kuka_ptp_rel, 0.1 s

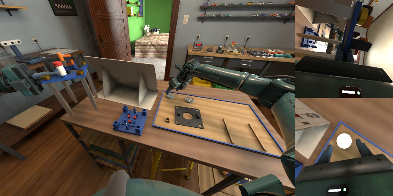R joints 86 52 -87 83 -99 65 -164, 611 -305 64, 41 12 -90, 27 -96 0, 74. L joints 60 50 -38 68 -32 78 -164, 558 246 254, 14 -99 1, -1 1 100, 8. Torso joints 273. Base. Head -13 38. Camera 114 -20 434, 77 -18 -62, -23 -97 0

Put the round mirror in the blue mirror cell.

R: PTP_REL {A1 -1.10, A2 -0.82, A3 -0.22, A4 -1.37, A5 -0.33, A6 -1.25, A7 -0.41}
L: GRIP(0.4)
